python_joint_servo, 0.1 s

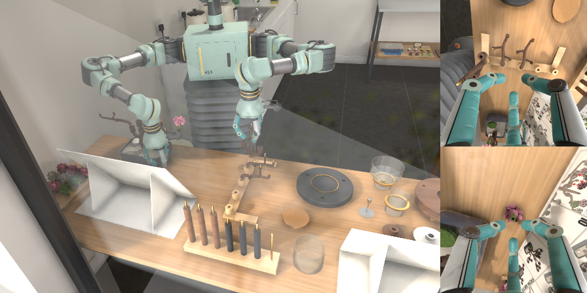R joints 98 43 -114 107 -114 84 -114, 476 -222 830, 0 0 -100, 90 -45 0, 32, tips 0 -24 147, 21 12 147, -21 12 146. L joints 99 31 -91 98 -119 113 52, 505 134 960, 0 0 -100, 92 38 0, 33, tips 0 24 146, 21 -12 147, -22 -12 147. Torso joints 305. Base. Camera 1454 130 1577, -82 -9 -57, -6 100 -8
right.servo_j([1.719, 0.744, -1.989, 1.876, -1.986, 1.458, -1.990])
right.gripper.move(0.032)
right.move_thumb(0.000, -0.024, 0.147)
right.move_index(0.021, 0.012, 0.147)
right.move_middle(-0.021, 0.012, 0.146)
left.servo_j([1.728, 0.540, -1.584, 1.709, -2.078, 1.979, 0.915])
left.gripper.move(0.033)
left.move_thumb(0.000, 0.024, 0.146)
left.move_index(0.021, -0.012, 0.147)
left.move_middle(-0.022, -0.012, 0.147)
torso.move(0.305)
base.move(0.000, 0.000, 0.000)

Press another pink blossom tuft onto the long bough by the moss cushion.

right.servo_j([1.689, 0.728, -1.991, 1.867, -2.003, 1.436, -1.967])
right.gripper.move(0.033)
right.move_thumb(0.000, -0.025, 0.147)
right.move_index(0.021, 0.013, 0.147)
left.move_index(0.021, -0.013, 0.147)
left.move_middle(-0.021, -0.013, 0.146)
